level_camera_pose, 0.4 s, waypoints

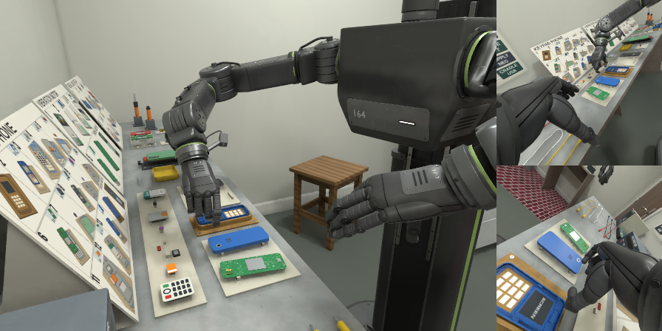R -83 311 566, 1 100 -1, 37 -1 -93, 33, tips 13 8 92, 12 71 93, 5 37 63, -8 34 55, -18 33 49. L 151 217 362, -13 91 40, 97 21 -14, 81, tips 13 10 103, 18 -89 104, 3 -90 105, -11 -90 102, -24 -88 86. Base. Camera 353, -1 34 94, 100 3 0
R479578392501600499537499407033t500500500i500500500m500500500r500500500l500500500 L538554341487591540597521486081t500500500i500500500m500500500r500500500l500500500 B500500500

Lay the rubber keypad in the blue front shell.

R473580365500600499536499407025t500507499i501493499m500500498r500499499l501500499
